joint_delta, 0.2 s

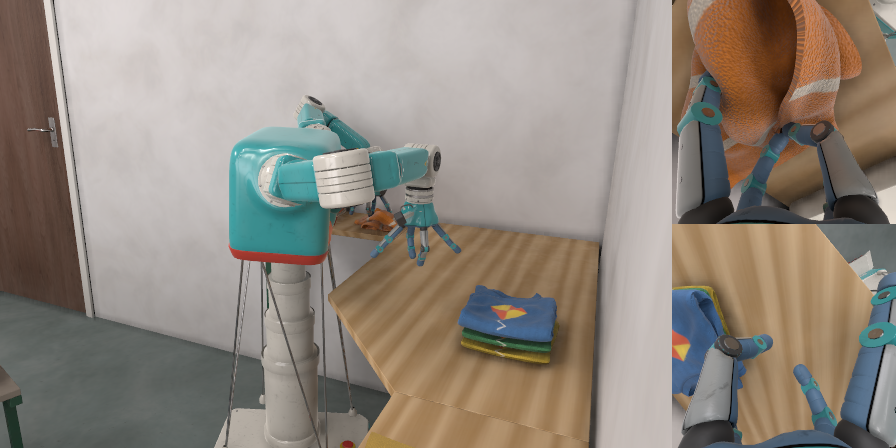R joints 78 87 -63 134 102 -87 -40, 334 -306 158, 0 -1 -100, -26 96 -1, 34, tips 0 -24 123, 96 0 108, 0 24 123, -95 0 110. L joints 95 123 -124 134 -97 60 -80, 228 492 35, -1 1 -100, -28 -96 0, 0, tips 0 7 121, 76 0 122, 0 -3 119, -75 0 122. Torso joints 368. Base. Camera 240 -1456 564, -7 96 -28, 100 7 0

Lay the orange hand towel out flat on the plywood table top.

R500501500501500500500499t500500500i500500499m500500500r498500499 L506521527517515530494500t500478483i499500500m500527475r499500499 B500500500
